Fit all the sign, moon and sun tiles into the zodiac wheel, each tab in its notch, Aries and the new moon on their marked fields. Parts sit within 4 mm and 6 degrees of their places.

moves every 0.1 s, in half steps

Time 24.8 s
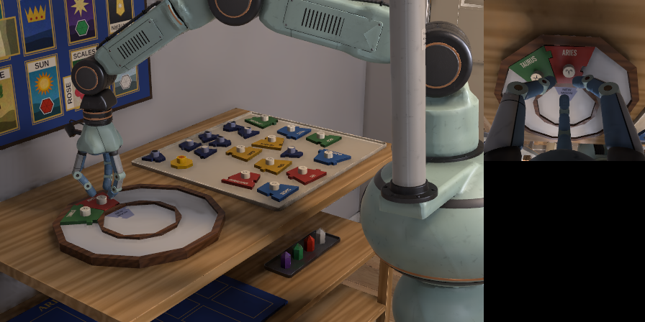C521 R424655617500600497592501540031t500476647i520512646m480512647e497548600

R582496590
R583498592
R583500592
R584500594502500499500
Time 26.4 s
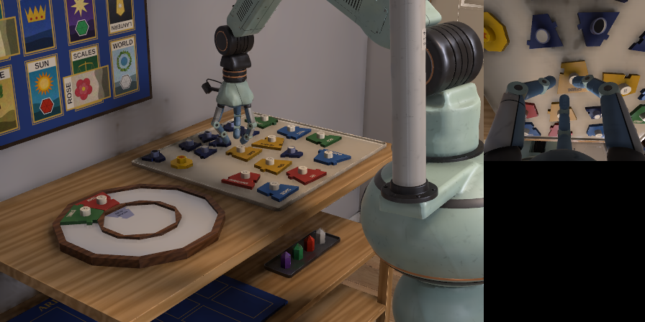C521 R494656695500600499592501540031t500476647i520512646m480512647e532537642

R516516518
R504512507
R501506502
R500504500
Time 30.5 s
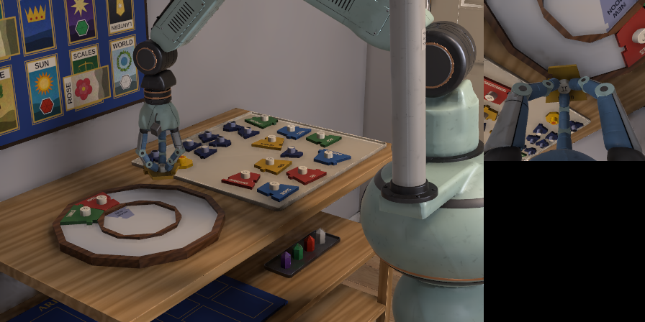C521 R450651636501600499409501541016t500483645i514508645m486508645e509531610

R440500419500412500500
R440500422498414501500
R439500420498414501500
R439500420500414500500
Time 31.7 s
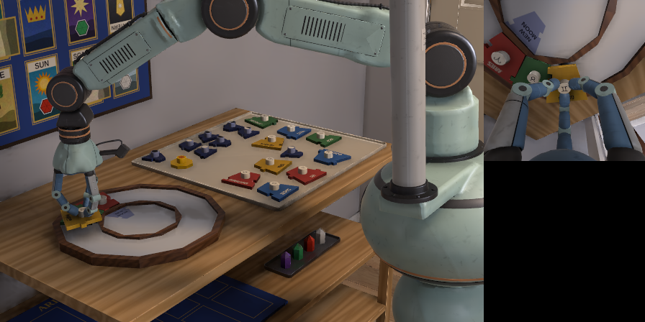C521 R416656590501600500473500404016t500483645i514508644m487508645e493554584

R497514499500498500500
R500508500
hold
hold
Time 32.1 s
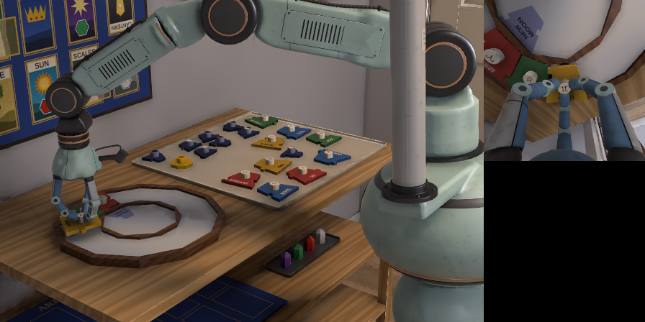C521 R415658590501600500474500403016t500483645i514508644m487508645e492556584

R500504500
R500508500
R500512500
R500512500
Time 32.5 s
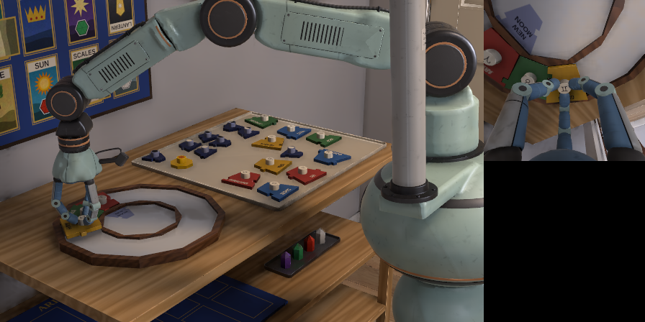C521 R415660590501600500474500403016t500483645i514508644m487508645e492557584

R500512500
R500510500501500502500
hold
R500502500
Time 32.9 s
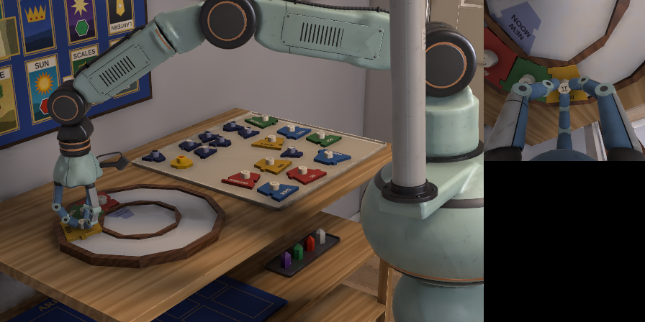C521 R415662590500600500474500403016t500483645i514508644m487508645e492558584

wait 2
Rt500505498i492496496m507496497
Rt500502499i497499499m502499499
Rt500499500i501500500m499500500
Rt500497500i503501500m498502500
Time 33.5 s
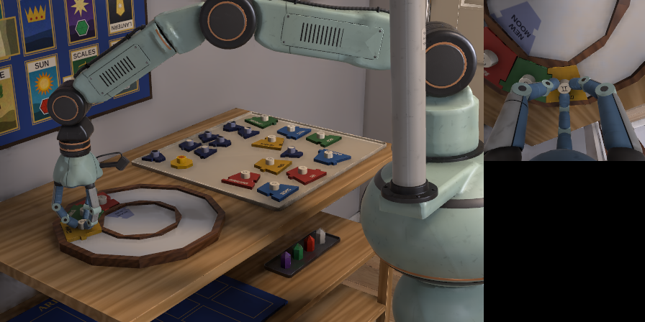C521 R415662590500600500474500403019t500482645i515508645m485509645e492558584

hold
Rm499501500
Rt500498500i501501500m497501500
R500494500t500497501i502502501m496501501
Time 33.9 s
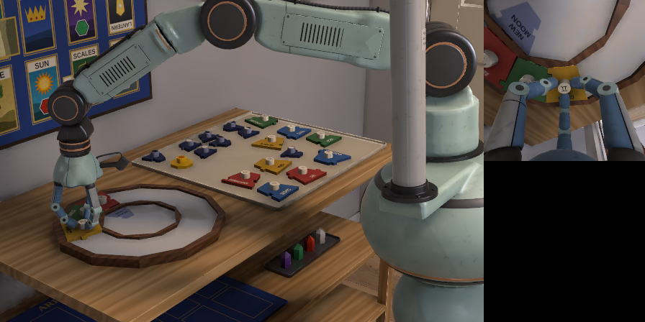C521 R415662590500600500474500403024t500479645i518509645m483510645e492558584

R501488502i503502501m496502501
R513480506t500498501i503502501
R527474514i502501501
R555474527i501501501
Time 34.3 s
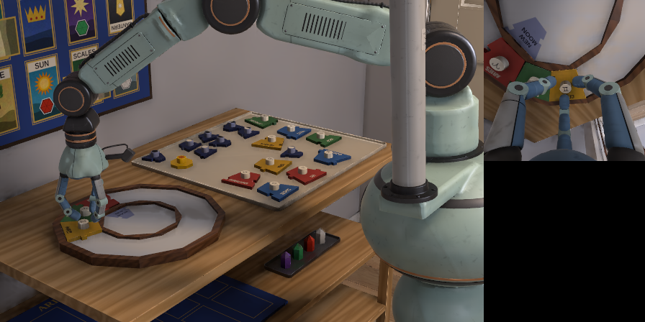C521 R420657592500600500474500403031t500477646i520511646m480512646e493551585

R584478540
R601486548
R610494552
R614498554
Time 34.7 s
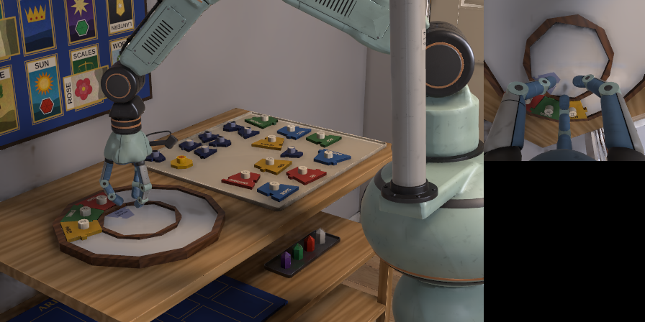C521 R442655603499600500474500403031t500477646i521512646m480512646e502532591

R614500554m499500501
R614502554
R610502552
R613500552
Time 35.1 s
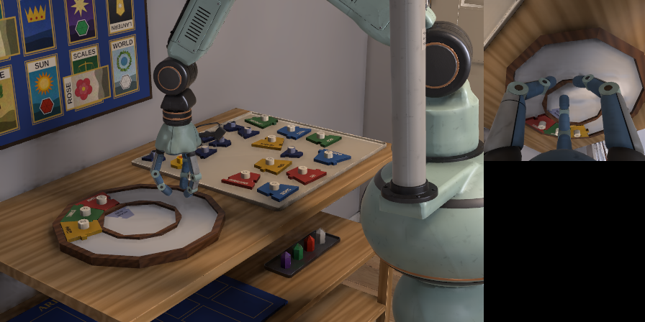C521 R467655615499600500474500404032t500477646i521512647m479512647e512520600

R614500554
R612500555499502498500
R611500553
R611502553
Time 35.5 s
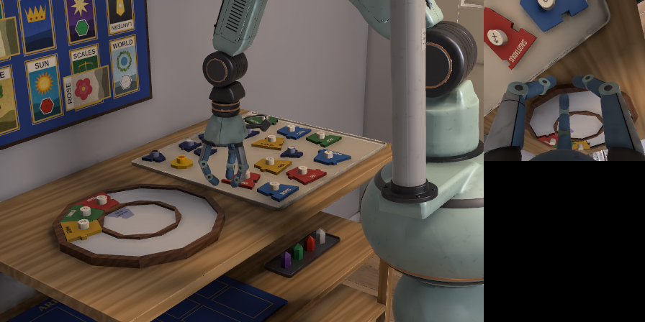C521 R491655627499600499473499404032t500477646i521512647m479512647e522513608

R611504553
R603508549
R587510542
R563514529
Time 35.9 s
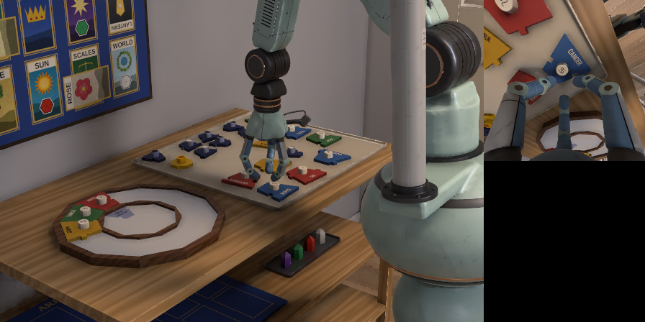C521 R512656637499600499473499404032t500477646i521512647m479512647e532511618

R533516515
R513514506
R504510502
hold
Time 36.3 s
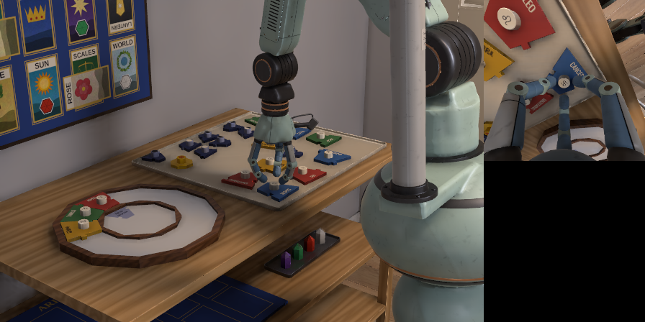C521 R515659638500600499473499404032t500477646i521512647m479512647e532512621

hold
hold
R500516500
R500530500
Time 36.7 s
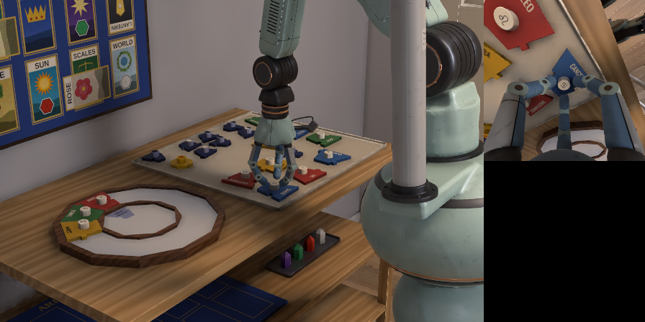C521 R515661638500600499473499404032t500477646i521512647m479512647e532514622

R498522501
R500506500
hold
hold
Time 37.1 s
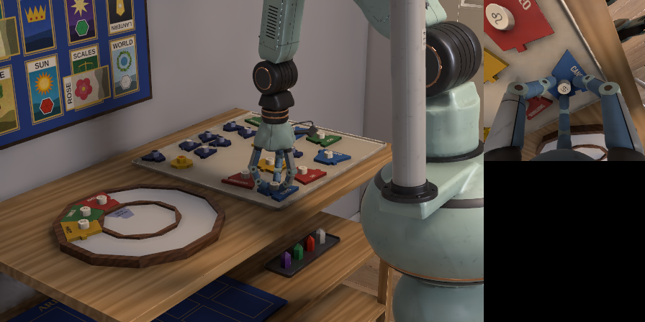C521 R515663638500600499473499404032t500477646i521512647m479512647e530516623

Rt500506500i495497500m506497500
Rt500501500i498499500m503499499
Rt500506498i492496497m509495496
Rt500505500i496498500m505497500
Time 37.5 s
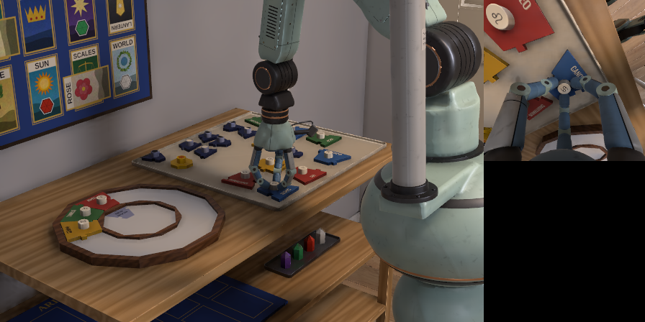C521 R515663638500600499473499404020t500481646i516509645m485509645e530516623

Rt500504501m502499501
Rt500499500i499499500m500500499
Rt500504497i492495495m507496495
Rt500509495i486492492m513492492
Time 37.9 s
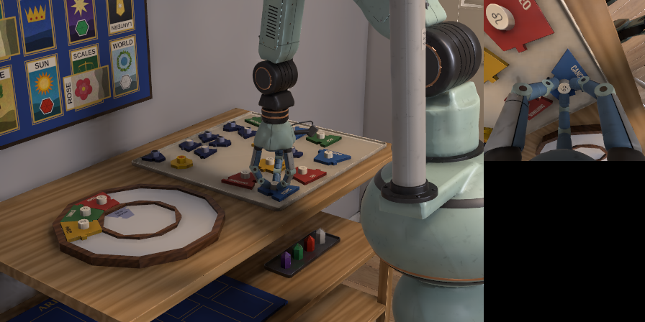C521 R515663638500600499473499404017t500483646i514508645m486508645e530516623

Rt500507497i491495495m509495496
R500490500m508496496
R499480498
R489468493500506500500t500507497m509496496
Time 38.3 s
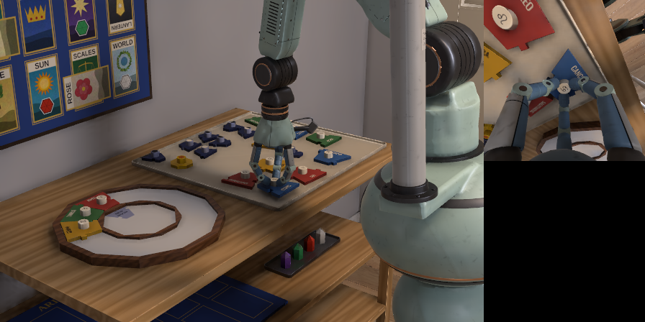C521 R515660638500600499472499404017t500483646i514508645m486507645e531514622

R475460483500514500500i491495495
R448458466500526500500m510496495
R423464449500538500500t500507496
R408480439499546498500t500509496i489494494m511494494
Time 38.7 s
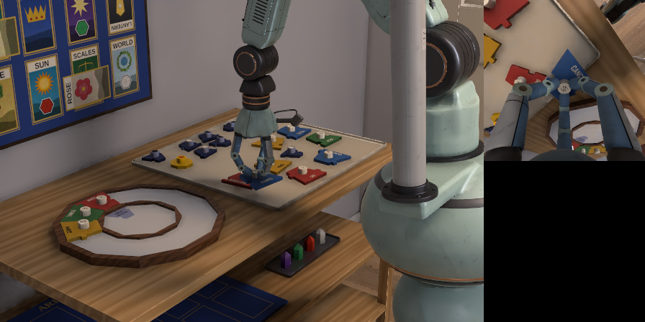C521 R502652629500600500451500413017t500483645i514508645m486508645e530509613

R398490434500552500500t500510495i487493492m513493493
R397498432498552501500
R398500431498554501500
R398500431498554501500i487493493
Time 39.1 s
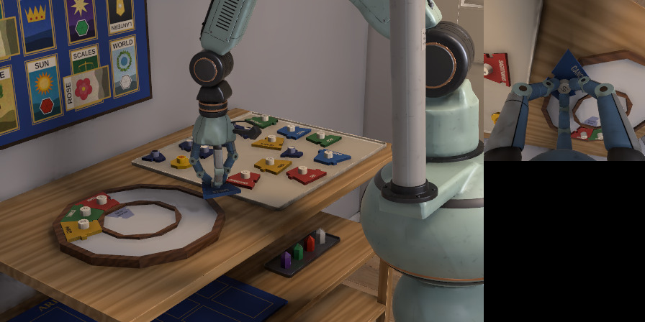C521 R480651614501600500421501438016t500483645i514508645m486508645e520512602

R397500432498554501500
R397500432498554501500
R399500433499552503500
R398500431501552502500
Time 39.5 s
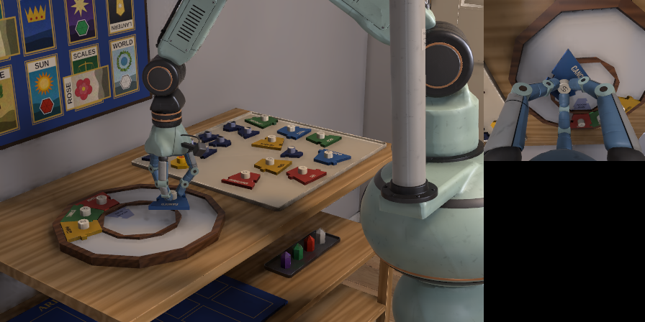C521 R457651599501600500404501474016t500483645i514508645m486508645e511519592

R399500433500552500500
R398502434498552501500
R398504434499554503500
R408510439499548503500
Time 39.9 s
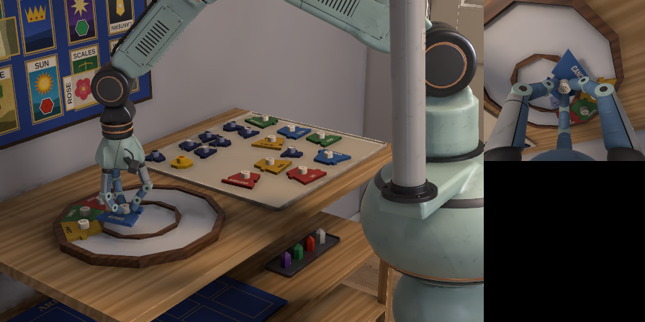C521 R435652585501600500401501513016t500483645i514508645m486508645e501530583

R420516446498542501500
R445522464498530501500
R469524481499516503500
R487520494
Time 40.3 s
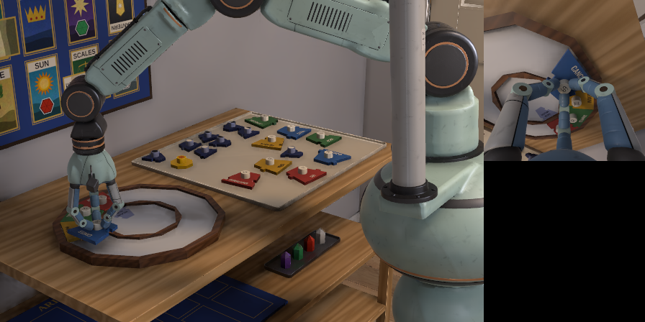C521 R425657577501600499405501531016t500483645i514508645m486508645e495543578

R496514498
R500508500
hold
R501500502
